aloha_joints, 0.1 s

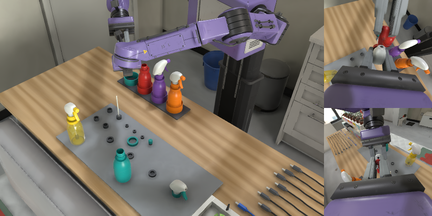R joints 95 55 91 114 97 33 -21, 538 -26 313, 39 82 -42, 91 -43 0, 14. L joints 118 14 45 65 25 -87 108, 552 4 250, -31 -63 -71, -90 44 1, 29. Torso joints 809. Base. Camera 1028 889 945, -44 -60 -67, -81 58 0
[2.053, 0.243, 0.791, 1.128, 0.432, -1.518, 1.887, 0.31, 1.654, 0.962, 1.581, 1.987, 1.699, 0.573, -0.368, 0.15, 0.809, 0.000, 0.000, 0.000]

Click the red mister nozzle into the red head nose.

[2.052, 0.243, 0.791, 1.127, 0.432, -1.518, 1.887, 0.20, 1.644, 0.942, 1.584, 1.974, 1.696, 0.542, -0.358, 0.00, 0.809, 0.000, 0.000, -0.001]
